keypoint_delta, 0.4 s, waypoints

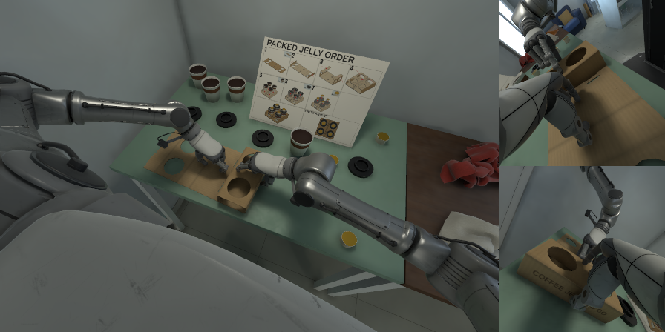R 5 621 359, -36 92 18, -83 -40 39, 49, tips 12 7 133, 16 98 135, 7 47 80, -11 44 71. L -129 661 420, 1 100 0, -91 1 42, 29, tips 15 -19 122, 16 -82 123, 7 -47 81, -11 -43 71. Base. Head 28 57. Camera 667, 0 84 54, 100 0 0

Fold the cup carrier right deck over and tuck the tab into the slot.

R500492501488493505517508491t501504501i501493501m500500500r500500500 L500499500493500501501501497t500499501i498493504m500500500r500500500 B500500500
